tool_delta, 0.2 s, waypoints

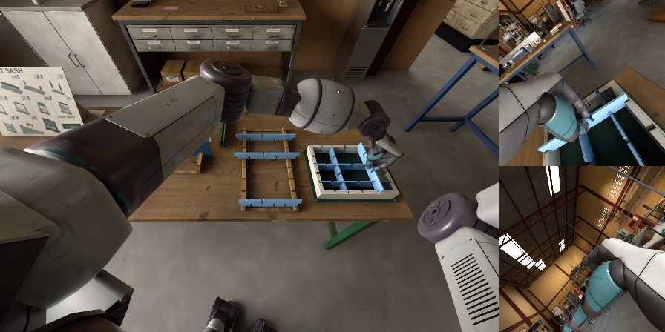R 645 -148 73, 89 -15 42, 37 -30 -88, 119, tips 21 -14 152, 30 130 154, 6 130 155. L 488 594 420, 4 100 2, -100 4 3, 1, tips 22 -46 153, 33 -68 154, 10 -67 155. Base. Head 24 55. Camera 1426, 0 82 57, 100 0 0

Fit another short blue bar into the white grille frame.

R500500500 L500500505500500500499t501485495i499507498m499508496 B500500500
